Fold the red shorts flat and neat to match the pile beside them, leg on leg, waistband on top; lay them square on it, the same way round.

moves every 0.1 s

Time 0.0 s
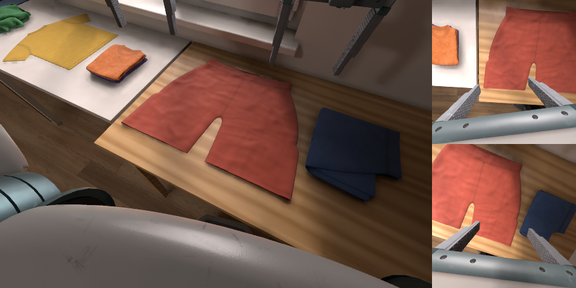C560 R547565336500600500597500474128e620510295 L455560367500600500597500474128e380507328

R501499499 L501499499
B501505500
B503517500
B507532499
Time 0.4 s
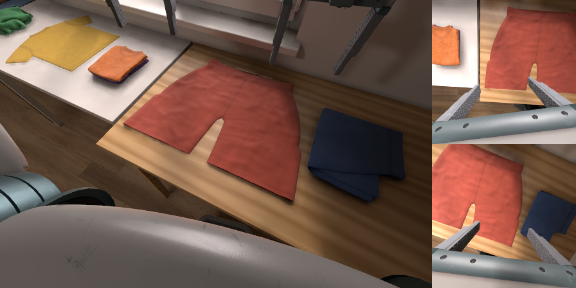C559 R546565336499600500597501474128e620510296 L455559368499600500597501474128e380507329

B509545499
B511553500
B511555500
B511551500
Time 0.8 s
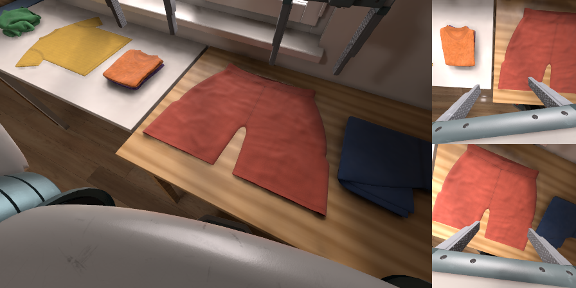C560 R547565336500600499597500474128e623510294 L455560367500600500597500474128e384507327

B508540500
B505525500
B502510500
hold
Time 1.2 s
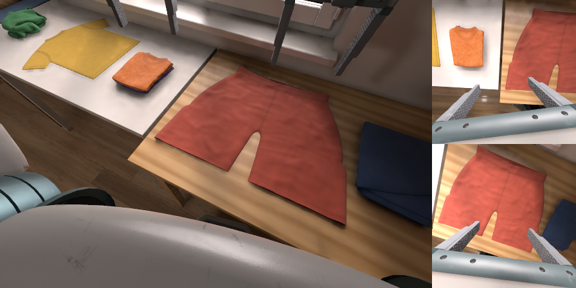C560 R548565336500600500597500474128e622510294 L456560367500600500597500474128e382506328

hold
L499499499
R496500500
hold
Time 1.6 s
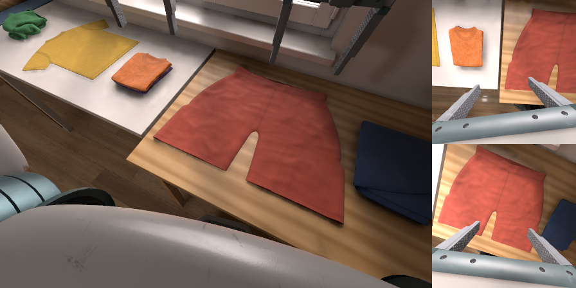C560 R547565336500600500597500474128e620510295 L455560367500600500597500474128e381507328

hold
hold
hold
hold
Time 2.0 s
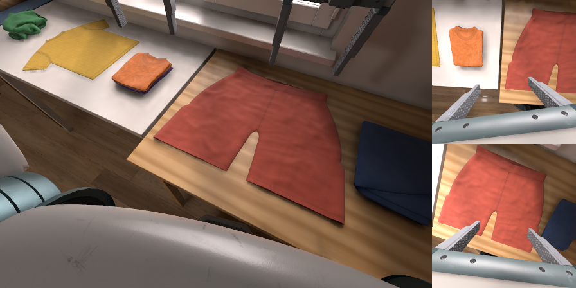C560 R547565336500600500597500474128e620510295 L455560367500600500597500474128e380507328

hold
hold
R499500502 L500500498
R498502507501500500496 L500502496500500500496
R496504515502501499500 L500506494500501500500
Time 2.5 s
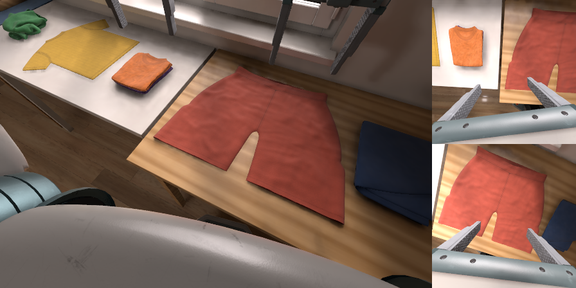C560 R546566338500600500597500474124e619510296 L455561367500600500597500474124e380507328

R494507523502501499496 L500510493500501500496
R491509531503501499500 L500514491500502500500
R489512538504502499494 L499517488500502500494
R487514544505502499500 L499520486499502500500
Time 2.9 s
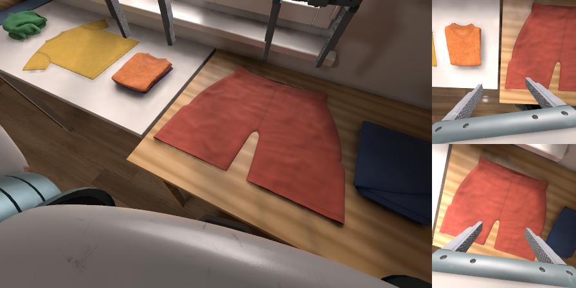C560 R543570349502600503596499472114e614513301 L454566364500600500596500472114e378509328

R486516548506503498493 L499522484499502500493
R486519551506503498500e469509522 L499525483499503501500
R486521553507503498492 L499527482499503500492
R485523554508503498500 L499529480499503500500e495511500
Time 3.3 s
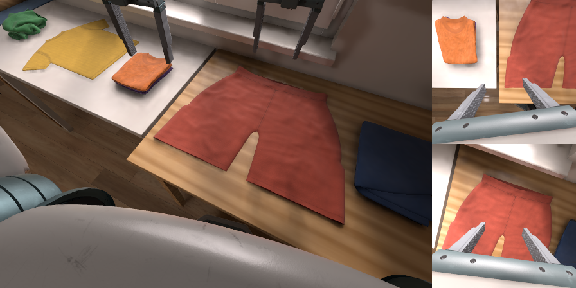C560 R538577368504599509595499469099e604516309 L454575358500600499595500469099e376513328

R485525554508503498492 L499530479499503500492e494511499
R486526554508503497500 L500530479499503500500
R488527552508503497492 L499531479499503500492
R488528550508503497500 L499531479499504500500
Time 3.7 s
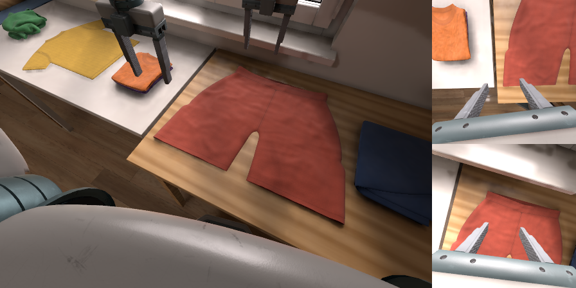C560 R533586387508598517594498465083e591521316 L453586351499600497594500465083e373517327

R489529547508503498493 L499532479499504500493
R490530543508503498500 L499531479499503501500
R492530539509503498493 L499531479499503501493e498512503
R493530535508503498500 L500530479499503500500e498511502
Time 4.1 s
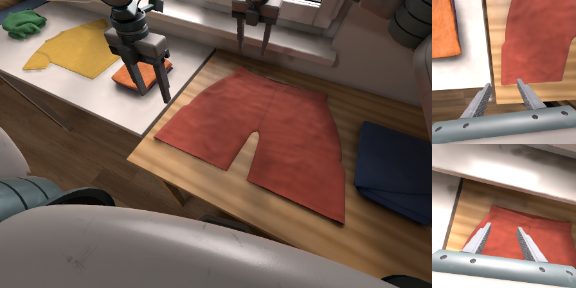C560 R530597402512596525592499461069e580529321 L453598344498600496592500461069e372523328

R494528531508503498494 L500528480500503500494
R495527527507503498500 L499527481500503500500
R496526524507503498495 L499525483499503500495
R498524519506502498500 L499522485499503500500
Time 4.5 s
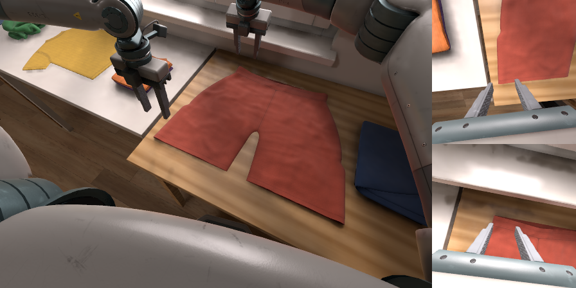C560 R528607412515594531591499458058e572536324 L452608338498600496591500458058e371527328

R498522515505502498497 L500520486499502500497
R499518512505502499500 L500516488500502500500
R499514509504501499500 L500513489
R500510506503501499500 L500509492500501500500
